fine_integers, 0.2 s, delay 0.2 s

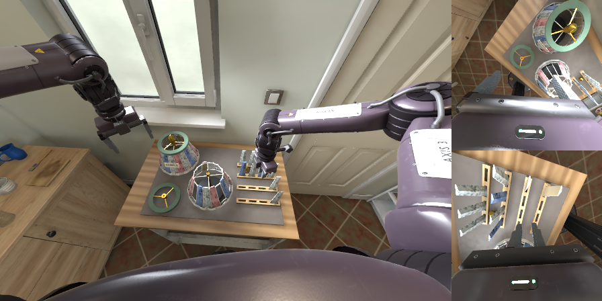R 457 -210 214, -4 -6 -100, -99 -15 5, 20. L 532 282 399, 0 0 -100, 49 -87 0, 110. Base. Camera 133 -8 807, 62 -7 -78, -11 -99 0
45716,-21010,21428,23311,-19925,115,2004,53246,28211,39950,-30390,-7959,27,11000,0,0,0

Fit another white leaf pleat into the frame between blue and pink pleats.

45401,-29321,19180,20279,-23933,-11,2004,53253,28081,40031,-30397,-7961,22,11000,0,7,-1
